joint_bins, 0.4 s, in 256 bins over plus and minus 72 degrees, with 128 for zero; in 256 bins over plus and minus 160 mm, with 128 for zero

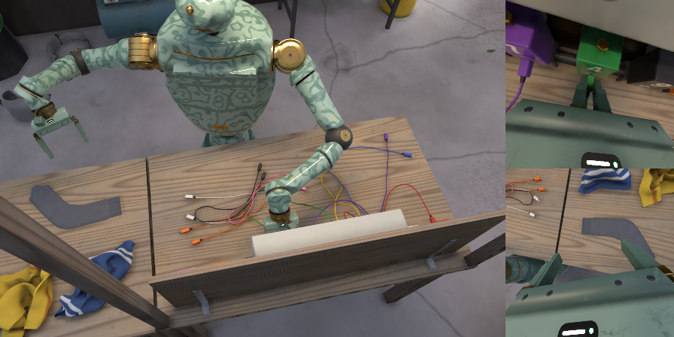R joints -28 60 60 117 130 -113 7, 339 -491 264, 42 30 -86, 58 -82 0, 110. L joints 58 40 -67 94 54 -87 94, 592 249 83, 56 14 -82, 26 -97 1, 13. Torso joints 347. Base. Camera 989 181 1320, -49 -4 -87, -6 100 -1

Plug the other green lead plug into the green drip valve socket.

128 128 128 128 128 128 128 255 128 127 128 126 128 129 127 0 128 128 128 128
